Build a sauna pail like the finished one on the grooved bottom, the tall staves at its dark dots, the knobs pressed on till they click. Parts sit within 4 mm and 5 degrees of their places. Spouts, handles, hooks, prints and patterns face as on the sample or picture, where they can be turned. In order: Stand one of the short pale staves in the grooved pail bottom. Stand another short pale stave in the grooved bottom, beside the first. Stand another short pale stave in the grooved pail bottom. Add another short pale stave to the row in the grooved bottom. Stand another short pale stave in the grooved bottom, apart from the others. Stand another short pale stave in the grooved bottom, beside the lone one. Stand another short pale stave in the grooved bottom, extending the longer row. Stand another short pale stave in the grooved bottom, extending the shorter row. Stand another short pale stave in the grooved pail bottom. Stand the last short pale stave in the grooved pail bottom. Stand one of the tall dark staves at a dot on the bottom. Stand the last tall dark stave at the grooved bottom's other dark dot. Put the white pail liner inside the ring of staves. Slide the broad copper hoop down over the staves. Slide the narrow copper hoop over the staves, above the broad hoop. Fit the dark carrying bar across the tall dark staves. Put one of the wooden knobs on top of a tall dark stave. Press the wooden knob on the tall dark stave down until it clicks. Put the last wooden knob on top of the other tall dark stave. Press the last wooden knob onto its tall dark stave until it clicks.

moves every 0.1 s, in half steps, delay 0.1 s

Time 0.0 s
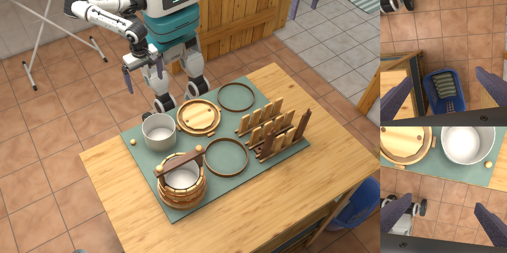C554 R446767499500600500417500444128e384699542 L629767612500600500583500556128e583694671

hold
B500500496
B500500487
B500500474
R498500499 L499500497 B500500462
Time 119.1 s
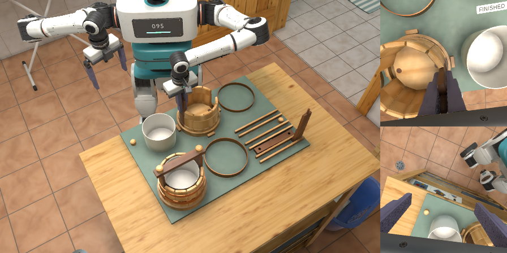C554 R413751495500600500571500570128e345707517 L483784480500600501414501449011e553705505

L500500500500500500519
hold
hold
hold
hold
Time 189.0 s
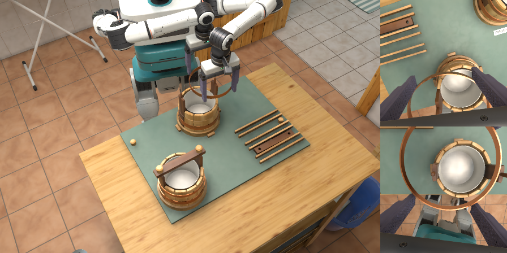C554 R505754509499600502407500463112e433697493 L519754473502600498407501463113e566692532

B500500489
B500500490
L493500513 B500500492
B500500493
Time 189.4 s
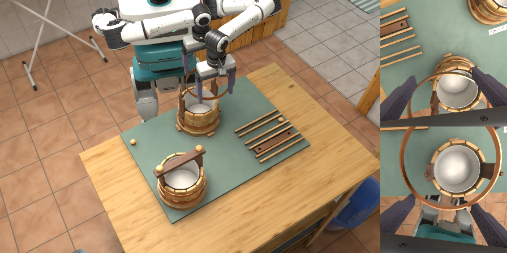C554 R503754507499600502406500466112e430697494 L516754471502600498406501466113e564692529

B500500495
B500500497
B500500498
hold
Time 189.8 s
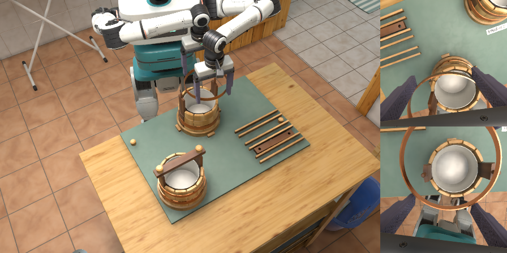C554 R502754507499600502405500467112e429697495 L514754470502600498406501467113e564692527

B500500497
B500500494
B500500492
B500500489
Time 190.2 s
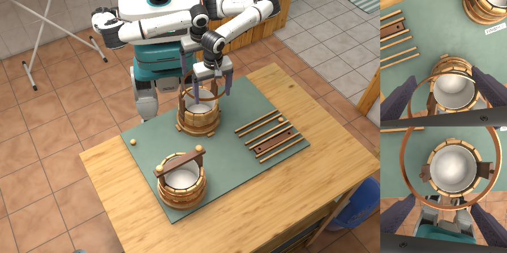C554 R501754506499600502405500469112e428697495 L513754469502600498405501469113e563692526

B500500487
B500500485
B500500485
B500500484
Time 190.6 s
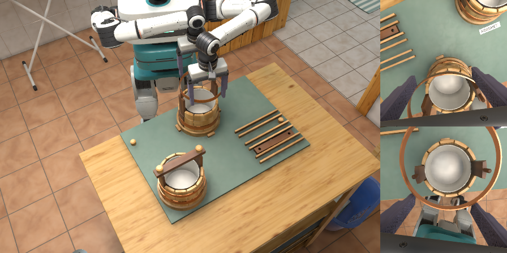C554 R497754504499600502404500473112e424697496 L508754467501600498404501473113e561692522

B500500484
B500500485
B500500487
B500500489
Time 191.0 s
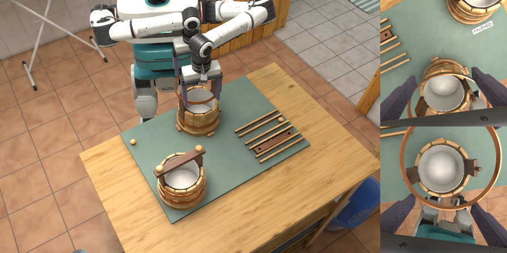C554 R494754503499600502403500477112e420697498 L502754465501600498403501477113e558692517

B500500491
B500500494
hold
hold
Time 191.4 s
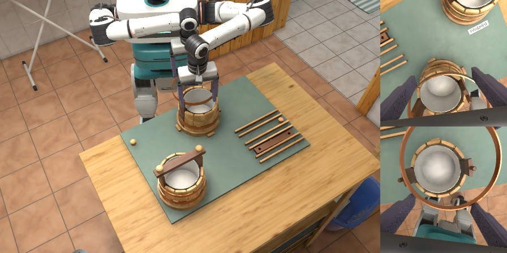C554 R492754502499600502402500480112e418697499 L500754464501600497402501479113e556692514

R501498485494500498500 L497500514
R500498489494494498500 L501500520506496502500
R500498494496486499500 L510502527505488504500
R499498502496476499500 L523502538505476504500
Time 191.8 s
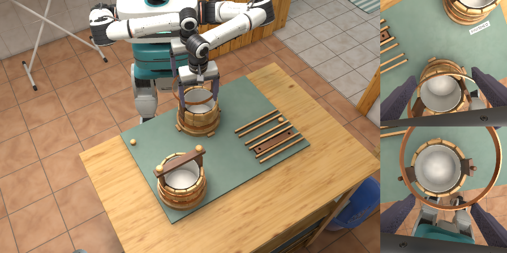C554 R492754502499600502403500476112e418697499 L501754465501600497403501476113e557692515

R498498506496466499500 L532502548507466505500
R499498504497466497500 L529502549507466505500
R502502501496472494500 L521506543506472502500
R502516494499484491500 L508518531507484498500
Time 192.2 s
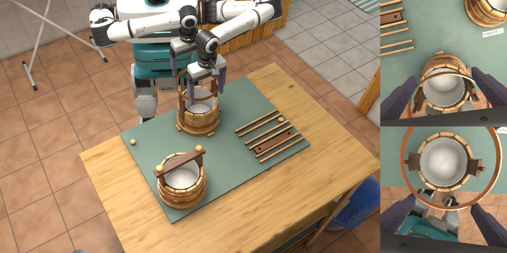C554 R490755506498600502411499454112e418698499 L508755472501600498411500454113e564692520

R503528491500494487500 L496532518510494495500
R503530486500500487500 L490534511510500495500
R503526486501500490500 L490528511510500497500
R505520487499500491500 L492522512507500498500
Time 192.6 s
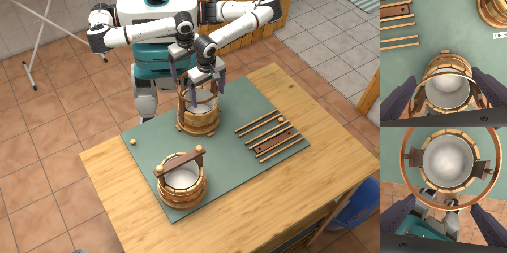C554 R490760506503600504414504449113e414703496 L509760473506600501414505449113e564692520

R507518487 L492520512
R510512489 L493516514
R513508492497502497500 L496512516
R512512490 L496516516
